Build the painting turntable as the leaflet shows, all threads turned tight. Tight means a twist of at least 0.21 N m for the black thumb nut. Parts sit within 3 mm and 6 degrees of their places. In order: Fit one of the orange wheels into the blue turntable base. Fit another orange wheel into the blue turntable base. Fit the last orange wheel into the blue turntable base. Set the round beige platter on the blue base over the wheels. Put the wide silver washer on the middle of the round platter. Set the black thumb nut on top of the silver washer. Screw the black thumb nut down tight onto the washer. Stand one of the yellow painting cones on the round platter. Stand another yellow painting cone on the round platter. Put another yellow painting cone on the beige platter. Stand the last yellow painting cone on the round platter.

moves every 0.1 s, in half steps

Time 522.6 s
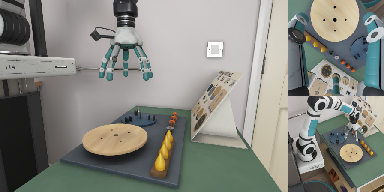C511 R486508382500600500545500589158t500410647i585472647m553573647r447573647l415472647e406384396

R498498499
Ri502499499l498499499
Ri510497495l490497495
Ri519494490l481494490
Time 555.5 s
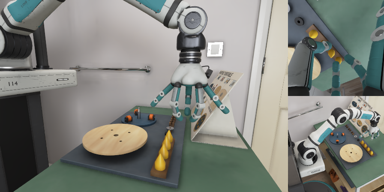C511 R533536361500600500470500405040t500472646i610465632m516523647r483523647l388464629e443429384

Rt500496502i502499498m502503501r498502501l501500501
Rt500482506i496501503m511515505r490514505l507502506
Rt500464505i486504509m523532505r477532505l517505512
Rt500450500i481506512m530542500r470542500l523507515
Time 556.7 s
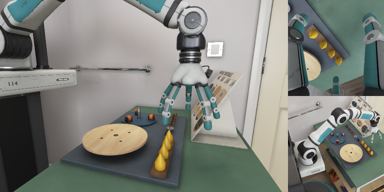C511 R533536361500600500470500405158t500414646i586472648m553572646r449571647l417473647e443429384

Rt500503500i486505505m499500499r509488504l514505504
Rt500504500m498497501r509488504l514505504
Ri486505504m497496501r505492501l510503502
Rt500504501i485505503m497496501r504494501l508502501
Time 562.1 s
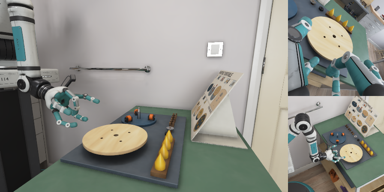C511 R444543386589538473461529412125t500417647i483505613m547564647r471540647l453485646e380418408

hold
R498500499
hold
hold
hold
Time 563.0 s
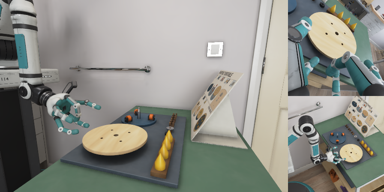C511 R446550385589538473461529412125t500417647i483505613m547564647r471540647l453485646e386425405

R535538490
R546516487
R549502487
R546498485
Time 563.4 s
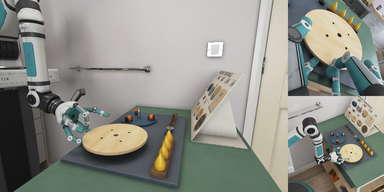C511 R455555382589538473461529412125t500417647i483505613m547564647r471540647l453485646e391431405

R540496486
R531498490
R517498494
hold
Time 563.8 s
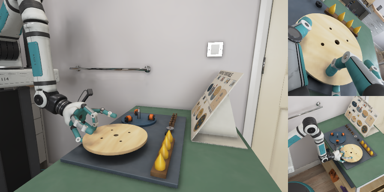C511 R463555380589538473461529412125t500417647i483505613m547564647r471540647l453485646e392431406

hold
R497498501
Rr506492500l509503500
Rr503495502l505502502
Rr503495502l506502502
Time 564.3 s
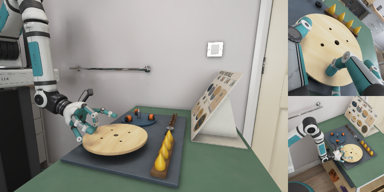C511 R463555380589538473461529412121t500417647i483505613m547564647r474536647l458486647e392431406

Rr504495502l506502502
hold
Rr504496501l506502501
Rr505495500l507502500
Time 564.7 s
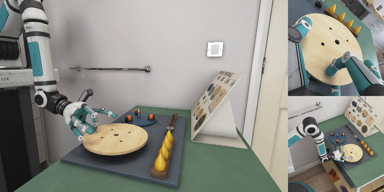C511 R463555380589538473461529412118t500417647i483505614m547564647r477531650l463488650e392431406

Ri500501499r506493500l508502500
Ri500501498r506493499l509502499
Ri499501497r505495499l507501499
Ri498502495l506500499
Ri496502494r504497499
Ri494502493l505499499
R498496499
R498488499
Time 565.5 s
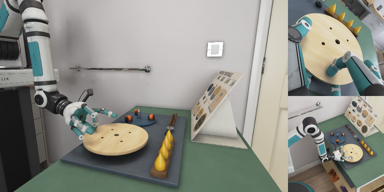C511 R463555380589538473461529412116t500417647i483506613m547564647r478529651l465489650e392431406

R497480501i499499500
R497470501499500497500
R497462501i498499499
R499450509499500495500i497500498
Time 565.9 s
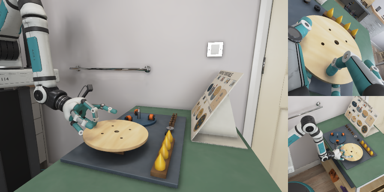C511 R463550380589537473461529412117t500417647i484505614m547564647r477529651l464489651e389427408

R504444525497500494500i496501497
R513456554499500495500i496501496l507500498
R520476578
R523490594499500497500
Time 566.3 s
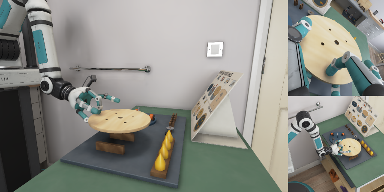C511 R465541391590535473462529412117t500417647i483505613m547564647r477529651l464489651e388420417

R523494596
R522498598
R522498598
R521498597501502498500
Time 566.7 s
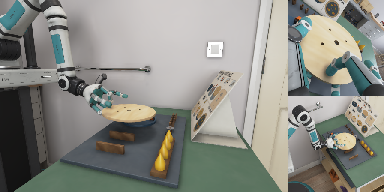C511 R471541412590534472462529412117t500417647i483505613m547564647r477529651l464489651e393420433

R522496595
R523496594
R522498591
R517498579
